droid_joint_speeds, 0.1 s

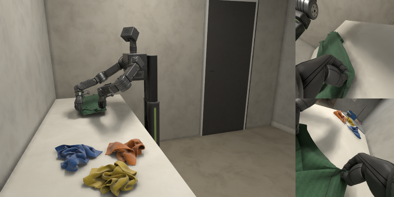R joints 57 6 -71 58 80 -55 -45, 543 83 867, 0 0 -100, 10 99 0, 0, tips 14 41 100, 16 53 105, 2 50 104, -11 46 102, -23 48 92. L joints 54 55 -89 120 72 -42 -25, 351 99 868, 0 1 -100, -7 100 1, 0, tips 13 -40 101, 18 -50 106, 3 -46 104, -11 -43 103, -23 -44 92. Torso joints 792. Base. Camera 466 1850 1372, -27 -93 -24, -96 28 -2

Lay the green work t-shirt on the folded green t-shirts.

[0.10, 0.31, 0.10, 0.52, 0.05, -0.13, 0.26, 1.00, 0.000, 0.000, 0.000, 0.000, 0.000, 0.000, 0.000, 0.000, 0.000, 0.000, 0.000, 0.000, 0.000, 0.000, 0.000, 0.23, -0.08, 0.13, 0.28, -0.03, -0.37, 0.38, 1.00, 0.000, 0.000, 0.000, 0.000, 0.000, 0.000, 0.000, 0.000, 0.000, 0.000, 0.000, 0.000, 0.000, 0.000, 0.000, 0.001, 0.000, 0.000, 0.00]
